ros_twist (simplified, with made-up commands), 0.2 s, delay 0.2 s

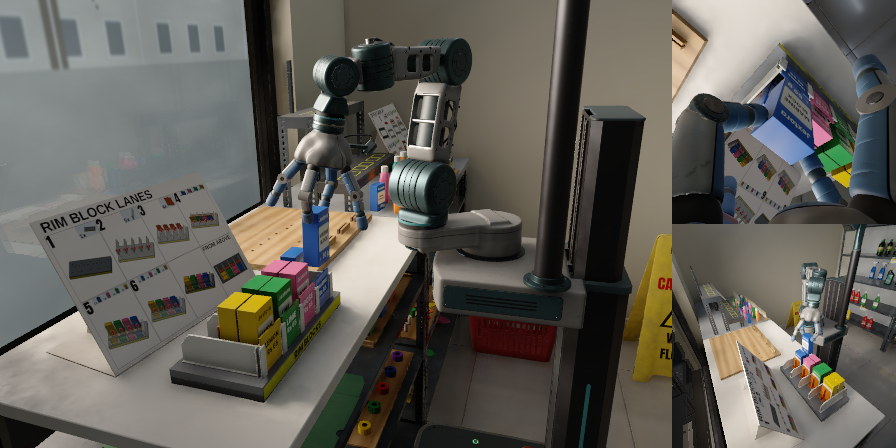R 379 279 1096, 18 6 -98, 2 100 7, 52, tips 0 -35 156, 98 0 156, 0 36 156, -97 0 156. Base. Camera 5 1202 1395, 32 -89 -31, -94 -33 -4

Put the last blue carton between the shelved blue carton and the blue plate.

twist: {linear: {x: -0.001, y: -0.003, z: -0.003}, angular: {x: 0.00, y: 0.00, z: 0.00}}
gripper: {position: 0.036}
thumb: {thumb_x: 0.000, thumb_y: 0.000, thumb_z: 0.000}
index: {index_x: 0.000, index_y: 0.000, index_z: 0.000}
middle: {middle_x: 0.000, middle_y: 0.000, middle_z: 0.000}
ring: {ring_x: 0.000, ring_y: 0.000, ring_z: 0.000}
cmd_vel: {linear: {x: 0.000, y: 0.000}, angular: {z: 0.00}}
